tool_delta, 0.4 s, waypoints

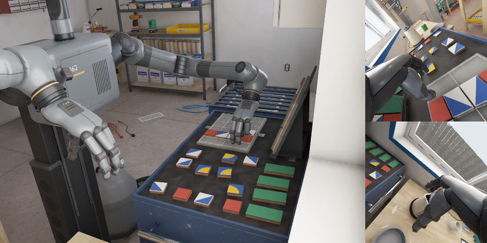R -204 326 545, -1 100 0, 90 1 -45, 96, tips 17 -13 122, 29 106 123, 6 107 125, -18 107 121. L 165 543 1006, -7 99 -8, 45 10 89, 55, tips 17 -11 124, 27 -82 125, 6 -82 125, -13 -40 66. Base. Camera 597, -3 42 91, 100 7 0

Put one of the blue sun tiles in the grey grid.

R500500500t500500500 L507430517490497501501t500500500i500500500m500500500r500500500 B500500500
